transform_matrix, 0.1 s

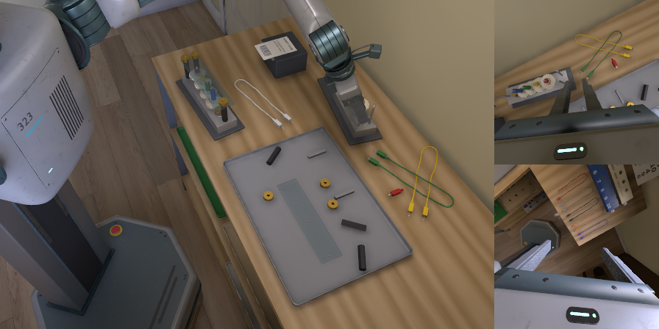R 333 -501 1228, 0 0 -100, 0 -100 0, 128. L 703 384 928, 42 15 -90, 34 -94 0, 29. Base. Camera 644 -458 1789, -17 57 -80, 97 26 -2
right matrix: 1.000 0.000 -0.003 0.333 0.000 -1.000 0.002 -0.501 -0.003 -0.002 -1.000 1.228; gripper: 0.128
left matrix: 0.843 0.338 0.418 0.703 0.303 -0.941 0.149 0.384 0.444 0.001 -0.896 0.928; gripper: 0.029
base: 0.000 0.000 0.000

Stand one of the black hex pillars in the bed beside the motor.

right matrix: 1.000 0.000 -0.001 0.332 0.000 -1.000 0.002 -0.502 -0.001 -0.002 -1.000 1.228
left matrix: 0.865 0.229 0.446 0.705 0.205 -0.973 0.104 0.312 0.458 0.001 -0.889 0.908
